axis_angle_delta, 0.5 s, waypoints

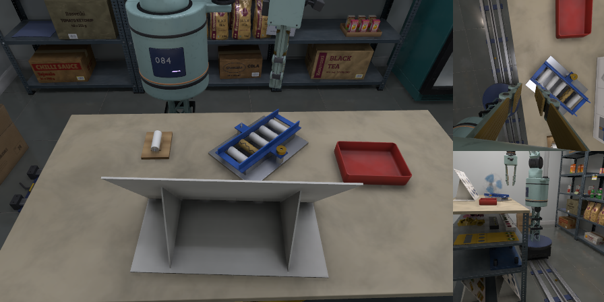R 397 357 1019, 2 -1 -100, 96 -26 2, 40. Base. Camera 1178 183 1495, -70 3 -71, 3 100 1

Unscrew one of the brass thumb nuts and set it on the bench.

position: -4.0 4.5 0.3; rotation: 0.04 0.02 -1.00 29.9
base: 0.0 0.0 0.0
